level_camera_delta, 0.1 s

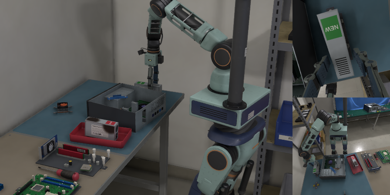R 36 858 2233, 0 100 0, 38 0 93, 60. Base. Camera 945, 0 38 92, 100 0 0

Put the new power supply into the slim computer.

R501506500500500500460 B500500500
